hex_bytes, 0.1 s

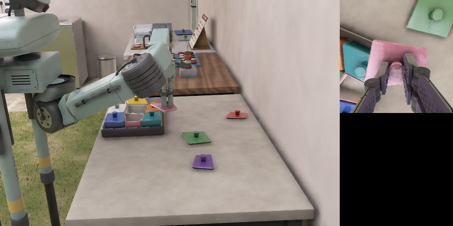R -33 449 1338, 0 100 0, 42 -1 -91, 20. Base. Camera 1409, -1 35 94, 100 4 0

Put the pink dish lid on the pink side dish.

71672E8157FD7FE8FDFFF800800800
